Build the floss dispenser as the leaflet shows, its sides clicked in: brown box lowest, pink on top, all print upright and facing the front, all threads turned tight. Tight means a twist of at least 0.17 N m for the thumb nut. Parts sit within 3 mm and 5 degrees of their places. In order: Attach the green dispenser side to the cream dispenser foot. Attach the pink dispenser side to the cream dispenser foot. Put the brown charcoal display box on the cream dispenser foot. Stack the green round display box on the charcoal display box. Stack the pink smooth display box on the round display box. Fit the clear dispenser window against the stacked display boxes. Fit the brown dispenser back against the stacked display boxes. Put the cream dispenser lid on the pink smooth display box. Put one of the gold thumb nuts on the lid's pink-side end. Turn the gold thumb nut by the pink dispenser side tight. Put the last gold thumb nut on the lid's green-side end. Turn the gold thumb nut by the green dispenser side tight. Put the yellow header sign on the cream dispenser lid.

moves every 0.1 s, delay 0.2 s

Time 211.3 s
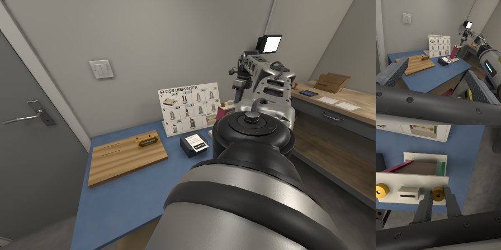C537 R574584410500600499585500552024e564534339 L401518207534516593594493467110e422565134 E434537

R500500502501556500500
R500500502501556500500
R500500502501556500500
R501500502501556500500e501503500
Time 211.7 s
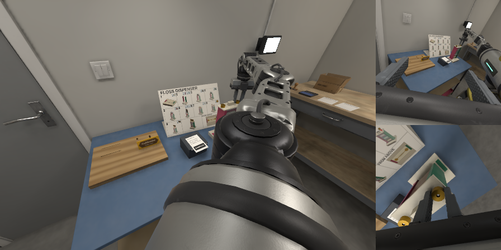C537 R573585410500600499596500472024e564535339 L401519207534516593594493467110e422566134 E434537

R501500502501556499500
R501499502501556499500
R501499502501555500500
R501499502501555500500
